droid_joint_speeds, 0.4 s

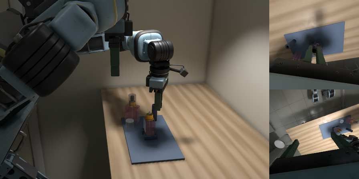R joints 160 44 -86 107 -52 110 -110, 393 -204 1156, 0 0 -100, 0 100 0, 110. L joints 128 11 -90 80 96 -93 -130, 542 13 928, 0 0 -100, -33 -95 0, 14. Torso joints 346. Camera 407 -935 1379, 5 93 -38, 100 -5 0

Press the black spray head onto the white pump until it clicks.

[0.01, -0.01, 0.00, -0.01, 0.00, 0.01, 0.00, 0.00, 0.02, 0.05, 0.02, 0.27, 0.04, 0.00, -0.73, 1.00, -0.004]
